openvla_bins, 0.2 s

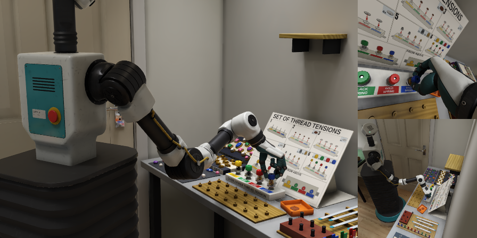R 335 201 1630, 1 98 21, 100 -2 7, 18, tips 14 29 124, 24 61 126, 6 64 126, -11 43 57, -22 41 51. Base. Camera 617, -1 -98 -20

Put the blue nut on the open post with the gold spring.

128 128 128 128 128 128 48 128 120 130 129 134 130 128 134 130 128 128 128 128 128 128 128 128 128
